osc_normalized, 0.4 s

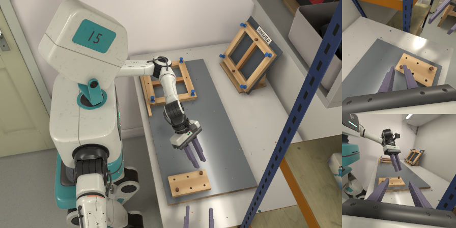R 389 -323 128, 25 95 -21, 97 -25 0, 70. L 440 -104 96, 34 -42 -84, -78 -63 0, 31. Base. Camera 213 -773 1230, 10 63 -77, 99 -16 0

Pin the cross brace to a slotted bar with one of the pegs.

[0.000, 0.000, 0.000, 0.000, 0.000, 0.000, -0.09, 0.022, -0.079, -0.120, -0.003, 0.011, 0.019, 0.52, 0.000, 0.000, 0.000]
